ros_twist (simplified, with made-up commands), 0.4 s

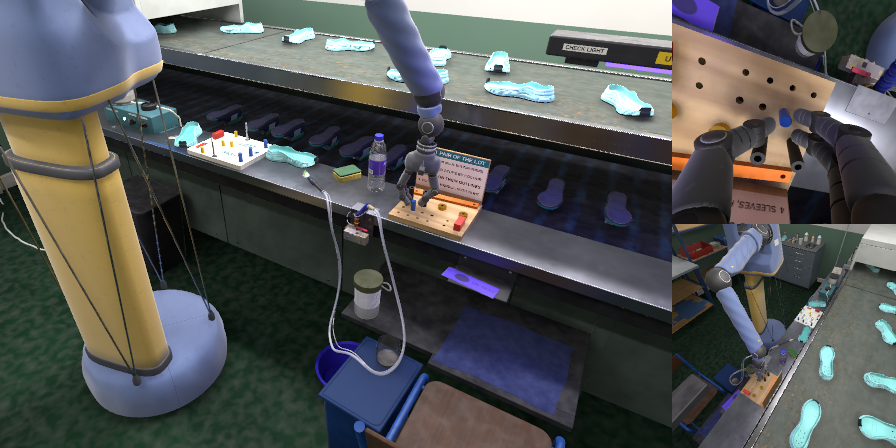R 313 -953 805, -2 8 -100, -1 100 8, 21, tips 0 -22 176, 15 21 178, -15 21 178. Base. Camera -1011 -1080 1562, 80 24 -55, 30 -96 1

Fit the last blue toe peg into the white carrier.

twist: {linear: {x: 0.000, y: 0.000, z: 0.000}, angular: {x: 0.00, y: 0.00, z: 0.00}}
gripper: {position: 0.011}
thumb: {thumb_x: 0.000, thumb_y: 0.012, thumb_z: 0.000}
index: {index_x: 0.000, index_y: -0.012, index_z: 0.000}
middle: {middle_x: 0.000, middle_y: -0.010, middle_z: 0.000}
cmd_vel: {linear: {x: 0.000, y: 0.000}, angular: {z: 0.000}}
